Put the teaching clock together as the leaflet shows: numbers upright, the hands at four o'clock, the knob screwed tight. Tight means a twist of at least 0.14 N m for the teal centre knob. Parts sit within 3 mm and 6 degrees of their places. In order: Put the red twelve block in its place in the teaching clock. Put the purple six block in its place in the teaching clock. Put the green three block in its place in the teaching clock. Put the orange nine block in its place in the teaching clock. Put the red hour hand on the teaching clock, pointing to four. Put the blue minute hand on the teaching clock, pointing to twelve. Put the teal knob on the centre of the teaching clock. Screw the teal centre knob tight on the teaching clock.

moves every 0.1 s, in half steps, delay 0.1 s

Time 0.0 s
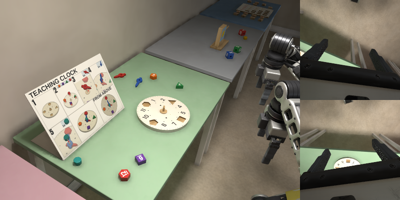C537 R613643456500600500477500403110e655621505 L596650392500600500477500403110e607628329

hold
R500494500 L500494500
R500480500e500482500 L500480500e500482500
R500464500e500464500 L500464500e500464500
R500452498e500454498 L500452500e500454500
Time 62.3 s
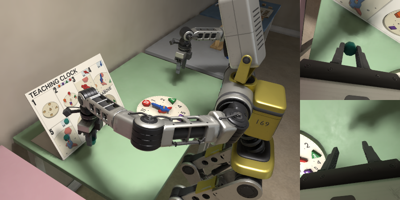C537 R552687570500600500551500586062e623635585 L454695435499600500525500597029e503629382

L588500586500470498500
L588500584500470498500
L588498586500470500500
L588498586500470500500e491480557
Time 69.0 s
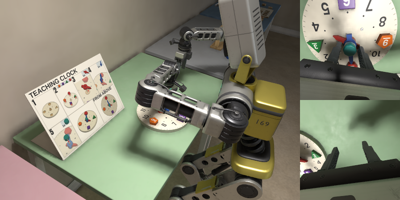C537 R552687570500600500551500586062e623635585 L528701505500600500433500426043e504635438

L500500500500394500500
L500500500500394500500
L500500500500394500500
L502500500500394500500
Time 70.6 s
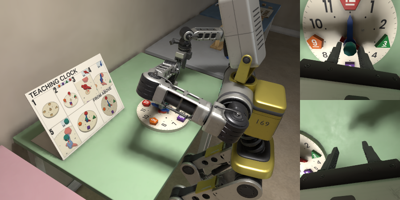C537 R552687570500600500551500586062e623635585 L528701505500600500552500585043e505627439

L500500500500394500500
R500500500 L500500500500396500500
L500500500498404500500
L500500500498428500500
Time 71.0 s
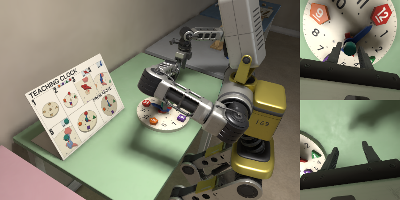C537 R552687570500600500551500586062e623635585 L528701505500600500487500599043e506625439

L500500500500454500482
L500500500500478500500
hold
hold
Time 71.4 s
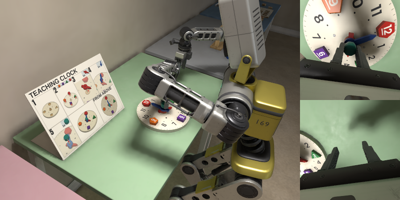C537 R553687570500600500551500586062e623635585 L528701505500600500458500591029e507623440

L500500500500504500500
L500500500500518500500
L500500500500538500500
L500500500500568500500
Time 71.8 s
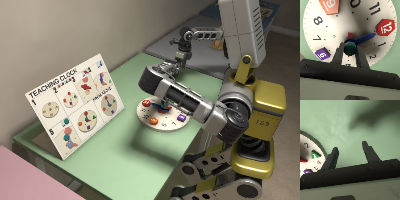C537 R553687570500600500551500586062e623635585 L528701505500600500472500596029e507624440

L500500500500592500500
L500500500500602500500
L500500500500604500500
L500500500500606500500
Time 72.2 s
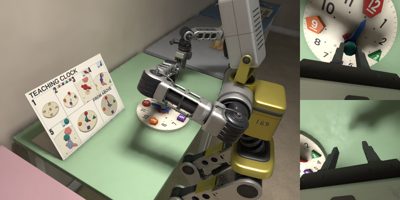C537 R553687570500600500551500586062e623635585 L528701505500600500543500590029e506627439

L500500500500606498500
L500500500500606498500
L500500500500606500500
L500500500500604500500
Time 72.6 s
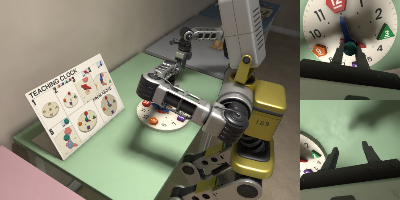C537 R553687570500600500551500586062e623635585 L528701505500600500591500541029e505630439

L500500500500604500500e498504498
L500500500500606500500
L500500500500606498500
L500500500500606498500
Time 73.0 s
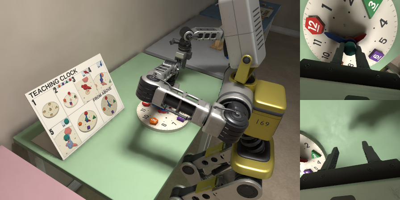C537 R552687570500600500551500586062e623635585 L528701505500600500593500464029e504631438

L500500500500606500500
L500500500500606500500
L500500500500606500500
L500500500500606500500
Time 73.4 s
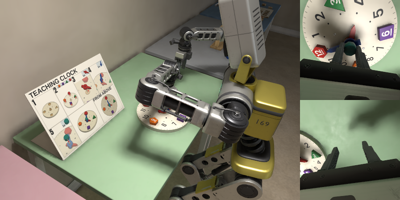C537 R553687570500600500551500586062e623635585 L528701505500600500539500408029e504634438

L500500500500604500500
L500500500500604500500
L500500500500606500500
L500500500500606500500
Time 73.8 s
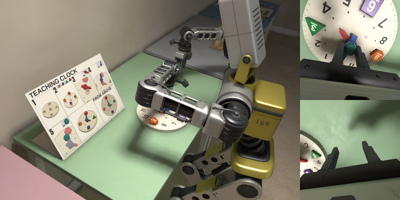C537 R553687570500600500551500586062e623635585 L528701505500600500453500412029e504636438

L500500500500606500500
L500500500500602500500e500500500
L500500500500594500500
L500500500500570500500
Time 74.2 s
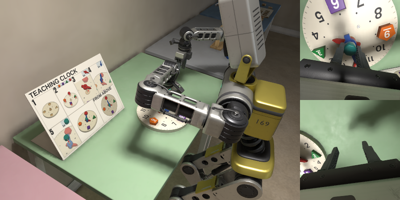C537 R552687570500600500551500586062e623634585 L528701505500600500405500468029e503636438

L500500500500544500500
L500500500500522500500
hold
hold
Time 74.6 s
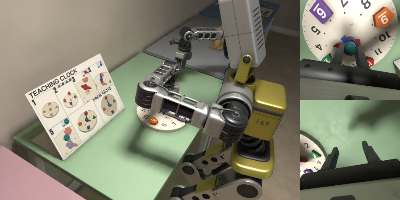C537 R553687570500600500551500586062e623634585 L528701505500600500401500489029e503637437

L500500500500500500514
hold
hold
hold
L500500500500496500500
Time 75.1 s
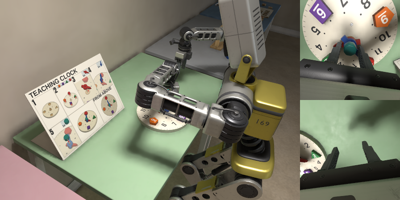C537 R553687570500600500551500586062e623634585 L528701505500600500401500489043e503637437

L500500500500482500500
L500500500500460500500
L500500500500432500500
L500500500500408500500
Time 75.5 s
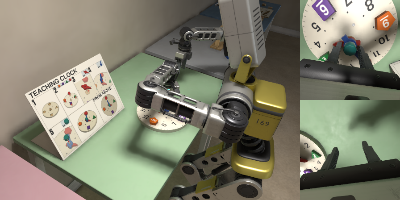C537 R553687570500600500551500586062e623634585 L528701505500600500403500474043e503637438

L500500500500396500500
L500500500500394500500e502490502
L500500500500394500500
L500500500500392500500
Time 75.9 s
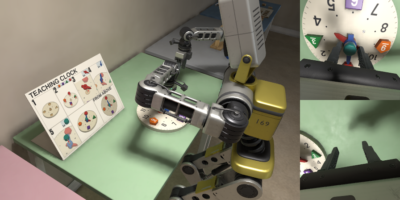C537 R552687570500600500551500586062e623634585 L528701505500600500446500416043e504636438

L500500500500392500500
L500500500500394500500
L500500500500394500500
L500500500500392500500
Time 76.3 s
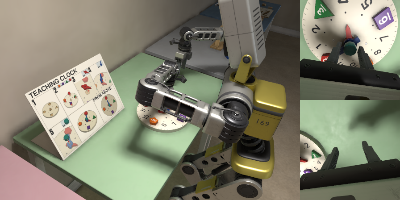C537 R553687570500600500551500586062e623634585 L528701505500600500534500406043e504634438

L500500500500392500500e502486500
L500500500500394500500
L500500500500394500500
L500500500500394500500
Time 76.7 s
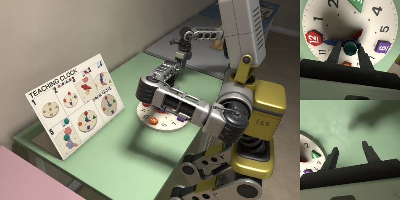C537 R553687570500600500551500586062e623635585 L528701505500600500587500450043e504632438

L500498500500394500500
L500498500500392500500
L500500500500392500500
L500502500500394500500
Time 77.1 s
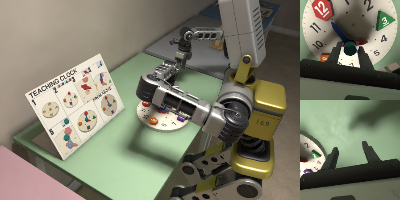C537 R553687570500600500551500586062e623635585 L528701505500600500596500529043e505630438

L500500500500394500500
L500500500500394500500e506478503
L500500500500396500500
L500500500498404500500
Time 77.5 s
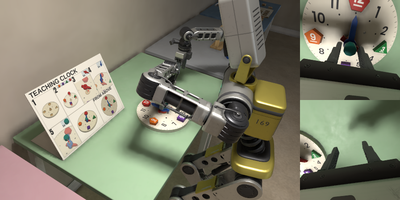C537 R552687570500600500551500586062e623635585 L528701505500600500546500589043e505628439

L500500500500428500500
L500500500500454500482
L500500500500478500500
hold
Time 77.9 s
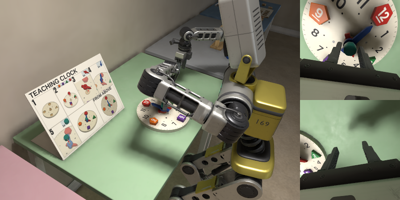C537 R553687570500600500551500586062e623635585 L528701505500600500490500600030e506625439

L500500500
L500500500500502500500
L500500500500518500500
L500500500500540500500
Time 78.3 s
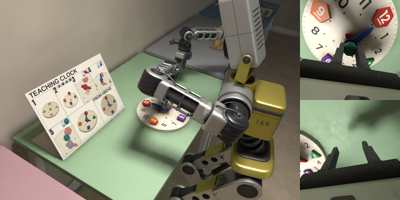C537 R552687570500600500551500586062e623635585 L528701505500600500491500600029e506625439

L500500500500570500500
L500500500500594500500
L500500500500604500500
L500500500500606500500
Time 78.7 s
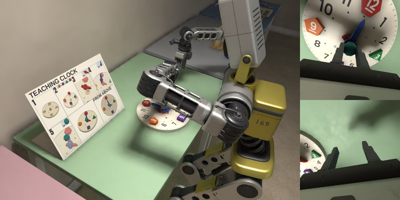C537 R552687570500600500551500586062e623635585 L528701505500600500538500593029e505627439

L500500500500606500500
L500500500500606500500
L500500500500608500500
L500500500502608500500
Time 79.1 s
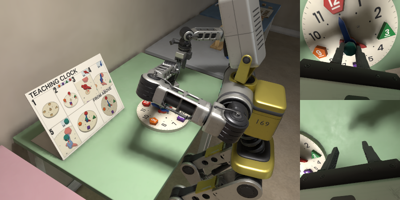C537 R553687570500600500551500586062e623635585 L528701505500600500593500537029e505630439

L500500500502606500500
L500500500500606500500
L500500500500608500500
L500500500500608500500
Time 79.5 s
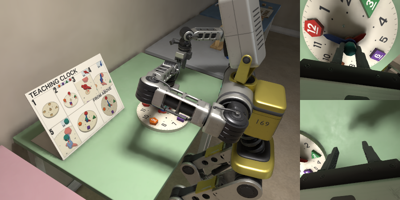C537 R553687570500600500551500586062e623635585 L528702505500600500591500459029e504633438

L498500500500608500500
L498500500500606500500
L498500500500606500500
L498500500500608500500e500500500
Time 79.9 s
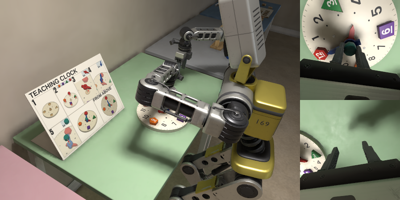C537 R553687570500600500551500586062e623635585 L528702505500600500533500406029e504635438

L498500500500608500500
L498500500500606500500
L498500500500606500500
L498500500500606500500
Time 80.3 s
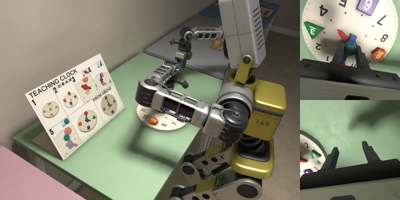C537 R553687570500600500551500586062e623635585 L528702505500600500454500411029e504636438

L498500500500604500500
L500500500500596500500
L500500500500572500500
L500500500500546500500
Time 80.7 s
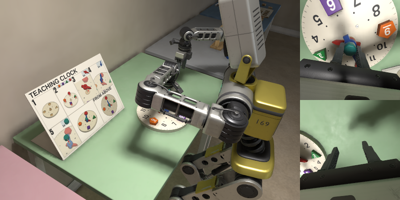C537 R553687570500600500551500586062e623635585 L528702505500600500405500468029e504637438

L500500500500524500500
hold
hold
L500500500500500500515
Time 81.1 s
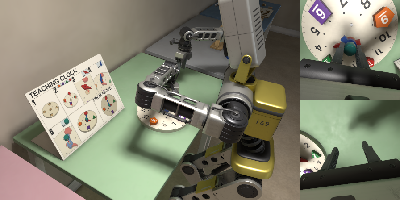C537 R552687570500600500551500586062e623635585 L528702505500600500401500490029e503637438

L500500500500500500514
hold
hold
L500500500500496500500
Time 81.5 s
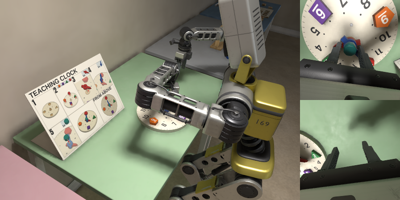C537 R553687570500600500551500586062e623635585 L528702505500600500401500490043e503637438

L500500500500480500500
L500500500500460500500
L500500500500432500500
L500500502500408500500
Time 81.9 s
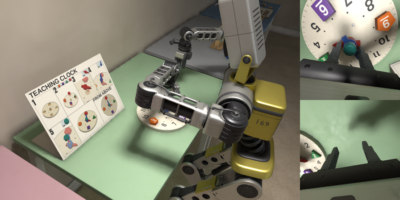C537 R553687570500600500551500586062e623635585 L528702505500600500403500474043e503637438

L500500502500396500500e502490502
L500500500500394500500
L500500498500394500500
L500500498500394500500
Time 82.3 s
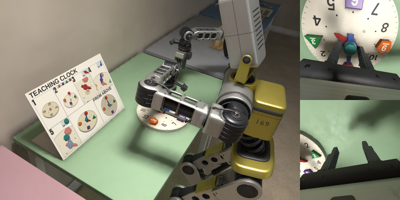C537 R553687570500600500551500586062e623635585 L528702505500600500446500416043e504636438

L500500500500392500500
L500500500500392500500
L500500500500394500500
L500500500500394500500
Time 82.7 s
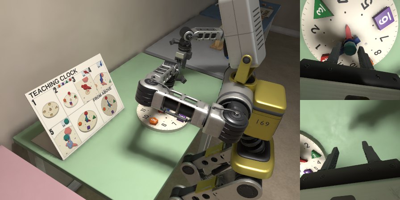C537 R553687570500600500551500586062e623635585 L528702505500600499524499403043e504635438

L500500500500392500500e502486500
L502500500500392500500
L500500500500394500500
L500500500500394500500
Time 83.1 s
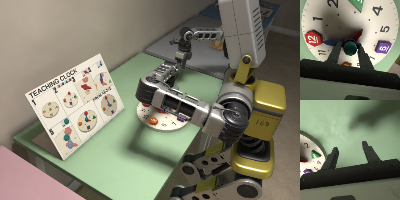C537 R553687570500600500551500586062e623635585 L528702505500600500587500450043e504633438

L500500500500394502500
L500500500500394502500
L500500500500392500500
L500500500500392500500
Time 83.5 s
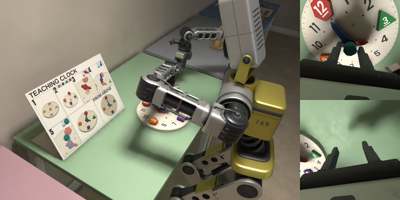C537 R553687570500600500551500586062e623635585 L528702505500600500596500528043e505631439

L500500500500394500500
L500498500500394500500
L500498500500396500500
L500500500500404500500e505482505
